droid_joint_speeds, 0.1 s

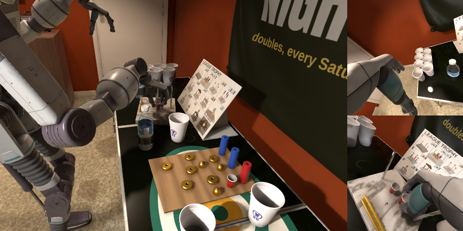R joints 29 8 -55 96 -5 -74 47, 560 160 73, 2 1 -100, 98 20 2, 22, tips 22 38 153, 34 80 155, 9 80 154. L joints -20 33 53 139 41 -94 22, 314 581 374, 2 2 -100, -87 -50 -3, 119, tips 21 14 152, 30 -130 154, 6 -130 154. Torso joints 566. Base. Camera 333 -846 624, 26 81 -52, 96 -28 5

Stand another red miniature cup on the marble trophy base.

[0.00, 0.00, 0.00, -0.03, 0.00, 0.03, 0.00, 0.94, 0.000, 0.000, 0.000, 0.000, 0.000, 0.000, 0.000, 0.000, 0.000, 0.00, 0.00, 0.00, 0.00, 0.00, 0.00, 0.00, 0.00, 0.000, 0.000, 0.000, 0.000, 0.000, 0.000, 0.000, 0.000, 0.000, 0.000, 0.000, 0.000, 0.00]
